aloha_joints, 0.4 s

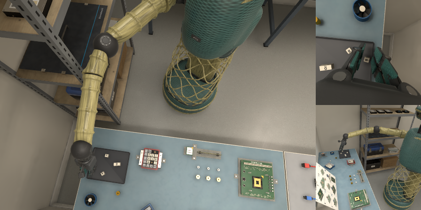R joints 91 9 71 43 99 57 15, 1089 -12 63, 36 13 -92, 34 -94 0, 28. Torso joints 635. Base. Camera 874 268 1109, -26 -21 -94, -62 78 0
[1.597, 0.155, 1.246, 0.756, 1.720, 0.989, 0.264, 0.25, 0.635, 0.000, 0.000, 0.000]

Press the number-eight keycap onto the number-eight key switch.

[1.593, 0.155, 1.244, 0.752, 1.719, 0.985, 0.264, 0.25, 0.635, 0.000, 0.000, 0.000]
